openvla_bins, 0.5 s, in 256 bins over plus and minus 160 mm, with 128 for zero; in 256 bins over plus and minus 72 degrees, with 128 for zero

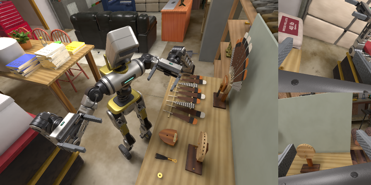R -172 147 483, 97 15 -19, -24 63 -74, 110. L 102 -45 644, -50 81 -32, -86 -45 23, 110. Base. Camera 1015, -10 -70 -71

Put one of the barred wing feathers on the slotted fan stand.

128 128 128 128 128 128 255 107 174 175 120 117 160 255 128 128 128
